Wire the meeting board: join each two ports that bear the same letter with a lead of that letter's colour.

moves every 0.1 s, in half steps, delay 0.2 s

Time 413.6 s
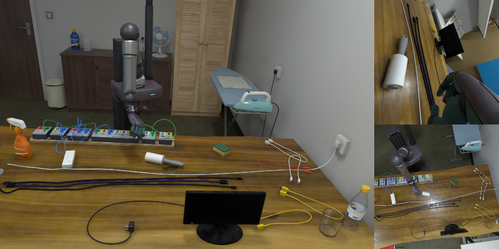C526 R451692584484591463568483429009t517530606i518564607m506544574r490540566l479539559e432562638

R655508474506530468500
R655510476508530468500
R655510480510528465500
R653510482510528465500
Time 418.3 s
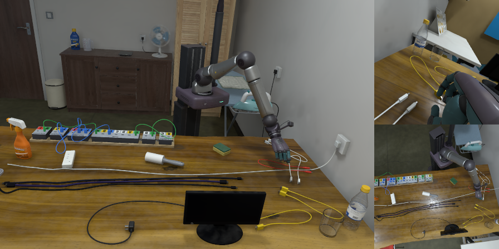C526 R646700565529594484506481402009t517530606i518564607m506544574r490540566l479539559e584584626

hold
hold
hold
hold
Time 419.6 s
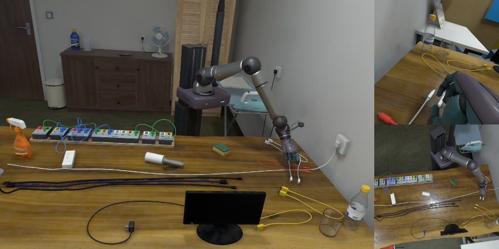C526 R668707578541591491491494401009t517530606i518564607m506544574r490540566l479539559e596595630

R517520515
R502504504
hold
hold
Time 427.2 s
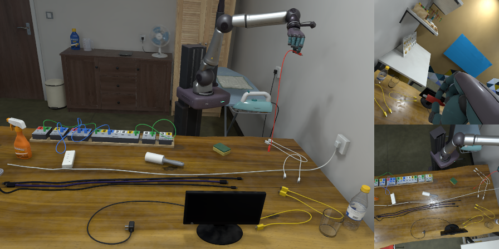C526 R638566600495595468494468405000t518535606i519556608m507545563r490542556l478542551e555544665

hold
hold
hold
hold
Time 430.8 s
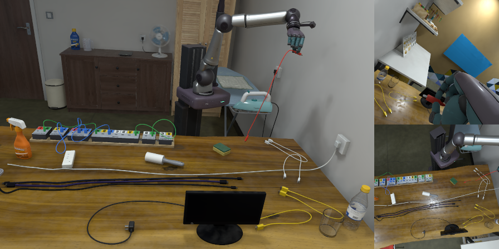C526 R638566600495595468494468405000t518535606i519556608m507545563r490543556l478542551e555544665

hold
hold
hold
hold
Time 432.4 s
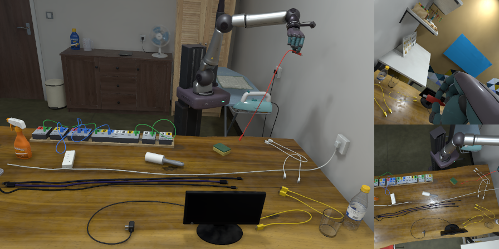C526 R638566600495595468494468405000t518535606i519556608m507545563r490543556l478542551e555544665

hold
hold
hold
hold
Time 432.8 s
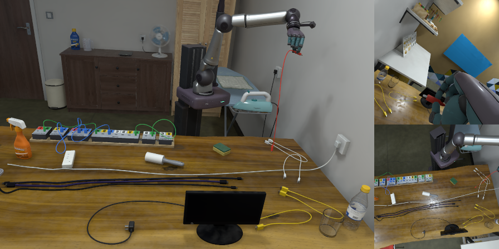C526 R638566600495595468494468405000t518535606i519556608m507545563r490543556l478542551e555544665

hold
hold
hold
hold
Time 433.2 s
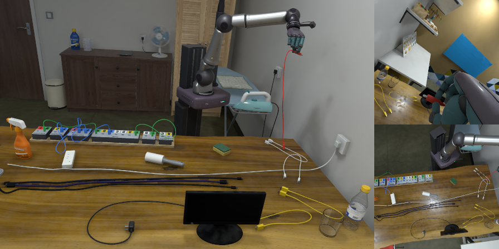C526 R638566600495595468494468405000t518535606i519556608m507545563r490543556l478542551e555544665

hold
hold
hold
hold
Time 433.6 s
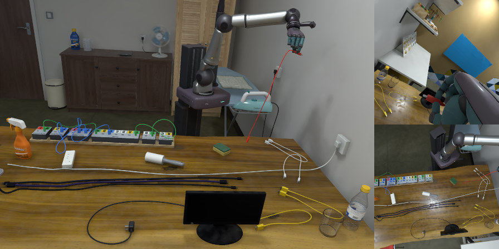C526 R638566600495595468494468405000t518535606i519556608m507545563r490543556l478542551e555544665

hold
hold
hold
hold
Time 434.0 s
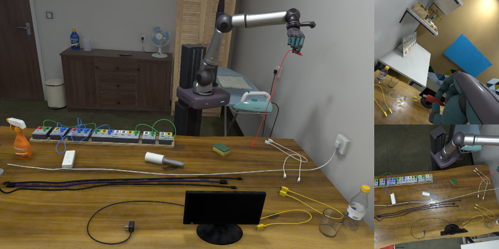C526 R638566600495595468494468405000t518535606i519556608m507545563r490543556l478542551e555544665

hold
hold
hold
hold
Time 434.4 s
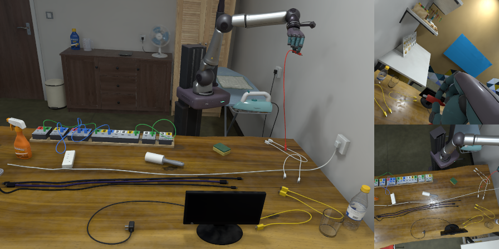C526 R638566600495595468494468405000t518535606i519556608m507545563r490543556l478542551e555544665

hold
hold
hold
hold
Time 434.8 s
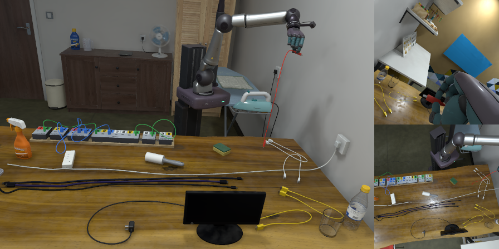C526 R638566600495595468494468405000t518535606i519556608m507545563r490543556l478542551e555544665

hold
hold
hold
hold
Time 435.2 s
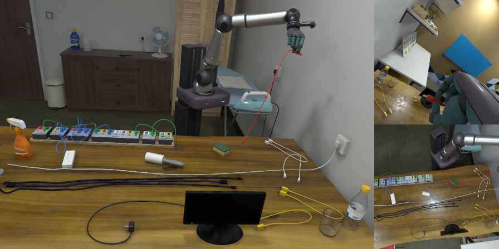C526 R638566600495595468494468405000t518535606i519556608m507545563r490543556l478542551e555544665

hold
hold
hold
hold
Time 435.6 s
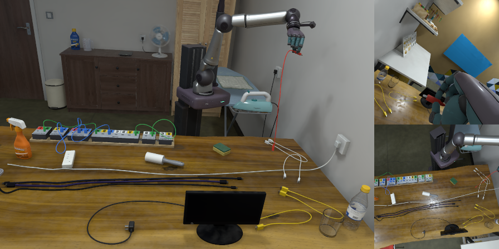C526 R638566600495595468494468405000t518535606i519556608m507545563r490543556l478542551e555544665

hold
hold
hold
hold
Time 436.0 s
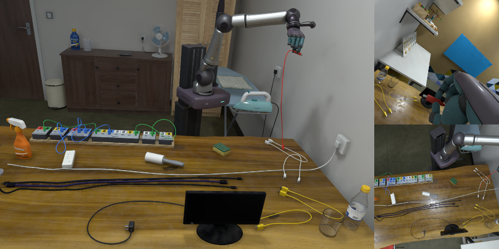C526 R638566600495595468494468405000t518535606i519556608m507545563r490543556l478542551e555544665

hold
hold
Rt501511494i503487491
hold
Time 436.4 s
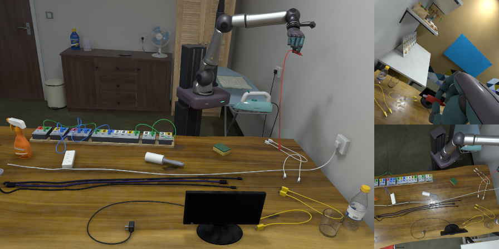C526 R638566600495595468494468405000t518535606i519556608m507545563r490543556l478542551e555544665

hold
hold
hold
hold
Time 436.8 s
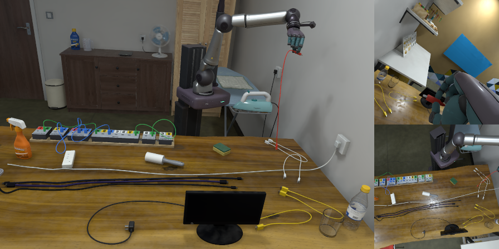C526 R638566600495595468494468405000t518535606i519556608m507545563r490543556l478542551e555544665

hold
hold
hold
hold
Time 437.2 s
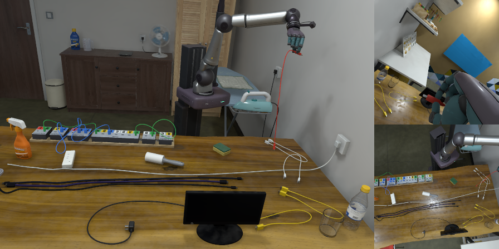C526 R638566600495595468494468405000t518535606i519556608m507545563r490543556l478542551e555544665

hold
hold
hold
hold
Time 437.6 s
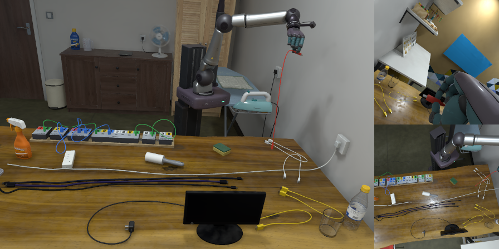C526 R638566600495595468494468405000t518535606i519556608m507545563r490543556l478542551e555544665

hold
hold
hold
hold
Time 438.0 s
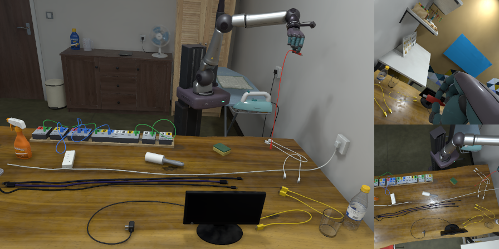C526 R638566600495595468494468405000t518535606i519556608m507545563r490543556l478542551e555544665

hold
hold
hold
hold
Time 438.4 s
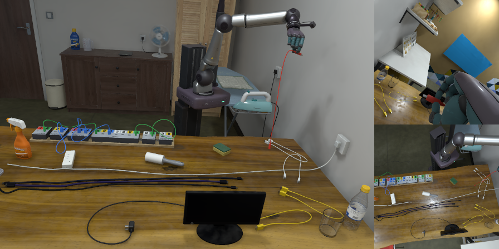C526 R638566600495595468494468405000t518535606i519556608m507545563r490543556l478542551e555544665

hold
hold
hold
hold
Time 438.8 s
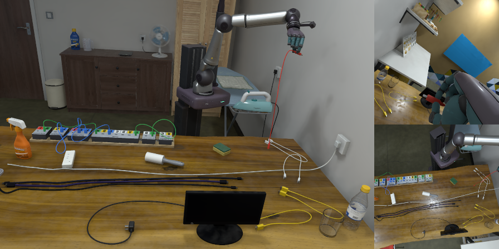C526 R638566600495595468494468405000t518535606i519556608m507545563r490543556l478542551e555544665

hold
hold
hold
hold
